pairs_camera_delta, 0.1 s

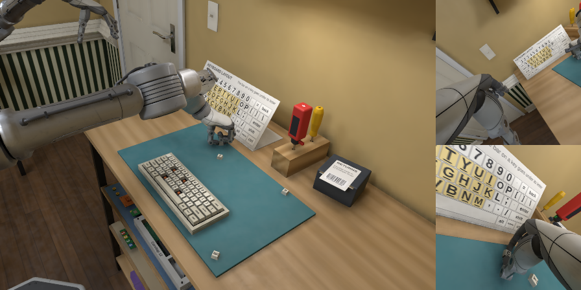R 11 -5 1150, 1 81 58, 99 -9 11, 4, tips 17 36 122, 19 65 123, 7 47 79, -11 44 71. L -415 -374 1147, -5 81 58, -80 32 -51, 104, tips 9 10 133, 25 -112 135, 7 -113 135, -11 -113 131. Base. Camera 675, 5 -81 -58

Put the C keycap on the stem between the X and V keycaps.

R: position x=-1 y=-10 z=-10 grip=-2 thumb thumb_x=+0 thumb_y=+1 thumb_z=+0 index index_x=+0 index_y=-1 index_z=+0 middle middle_x=+0 middle_y=+0 middle_z=+0 ring ring_x=+0 ring_y=+0 ring_z=+0 | L: position x=+0 y=+0 z=+0 | base forward=+0 left=+0 turn_left=+0.0
